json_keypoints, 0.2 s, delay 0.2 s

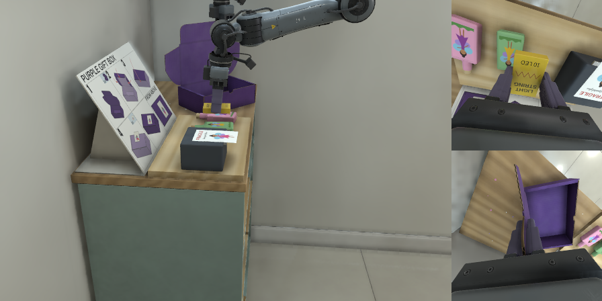R 521 -60 232, 0 -1 -100, -89 45 0, 7. L 336 386 122, 8 4 -100, -38 93 0, 48. Base. Camera -179 1496 542, 36 -83 -42, -92 -40 1
{"right": {"points": [520.8, -59.3, 352.2, 532.6, -66.0, 232.2, 508.9, -54.0, 232.2]}, "left": {"points": [326.1, 381.4, 241.7, 322.7, 417.4, 122.3, 348.3, 354.2, 122.0]}, "base": [0.0, 0.0, 0.000]}

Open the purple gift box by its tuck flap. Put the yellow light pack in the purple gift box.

{"right": {"points": [551.8, -33.0, 352.8, 561.9, -35.3, 232.8, 542.2, -31.9, 232.7]}, "left": {"points": [362.6, 322.0, 250.2, 363.0, 352.6, 130.6, 382.1, 297.6, 130.7]}, "base": [0.0, 0.1, 0.000]}
